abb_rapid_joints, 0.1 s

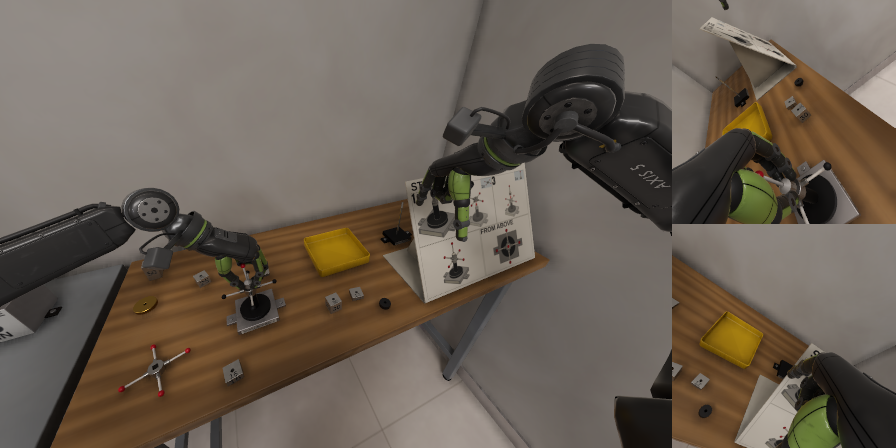R joints 114 72 -71 121 -90 98 -132, 394 -296 1124, 0 0 -100, 100 0 0, 72, tips 15 -12 123, 15 105 124, 6 44 74, -10 41 67, -22 39 59. L joints 94 38 -86 93 112 -64 -32, 482 66 963, -1 0 -100, -11 99 1, 9, tips 16 -35 124, 24 -58 124, 6 -60 125, -10 -40 62, -21 -40 56. Torso joints 353. Base. Camera 108 -25 1341, 80 -22 -56, -27 -96 0
T_ROB_R: MoveAbsJ [114.1,71.6,-71.3,120.6,-90.2,97.5,-131.6], vmax, fine, tool0;
T_ROB_R: g_MoveTo 71.9;
T_ROB_R: Set_thumb [15.1,-12.3,123.0];
T_ROB_R: Set_index [15.1,105.4,123.7];
T_ROB_R: Set_middle [6.2,43.7,74.3];
T_ROB_R: Set_ring [-9.8,40.6,66.7];
T_ROB_R: Set_little [-21.6,38.8,59.4];
T_ROB_L: MoveAbsJ [93.7,38.1,-86.3,92.8,111.9,-63.9,-31.9], vmax, fine, tool0;
T_ROB_L: g_MoveTo 9.3;
T_ROB_L: Set_thumb [15.5,-34.7,123.6];
T_ROB_L: Set_index [23.5,-58.4,124.5];
T_ROB_L: Set_middle [6.2,-59.7,124.9];
T_ROB_L: Set_ring [-9.6,-39.9,61.9];
T_ROB_L: Set_little [-20.6,-39.5,55.5];
Set_torso [352.9];
Set_base [0.0,0.0,0.0];

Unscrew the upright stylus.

T_ROB_R: MoveAbsJ [113.8,71.8,-71.5,120.9,-90.4,97.2,-131.5], vmax, fine, tool0;
T_ROB_R: g_MoveTo 71.7;
T_ROB_R: Set_thumb [14.9,-12.0,123.1];
T_ROB_R: Set_index [15.0,105.7,124.2];
T_ROB_R: Set_middle [6.1,44.0,74.3];
T_ROB_R: Set_ring [-9.8,40.6,66.5];
T_ROB_R: Set_little [-21.5,38.8,59.4];
T_ROB_L: MoveAbsJ [99.5,41.2,-94.0,102.5,98.7,-53.9,-2.0], vmax, fine, tool0;
T_ROB_L: g_MoveTo 0.0;
T_ROB_L: Set_thumb [17.1,-53.2,116.6];
T_ROB_L: Set_index [22.1,-51.0,122.0];
T_ROB_L: Set_middle [5.7,-50.2,121.0];
T_ROB_L: Set_ring [-9.6,-39.9,58.9];
T_ROB_L: Set_little [-20.3,-39.6,54.4];
Set_torso [355.5];
Set_base [0.0,-0.1,0.0];
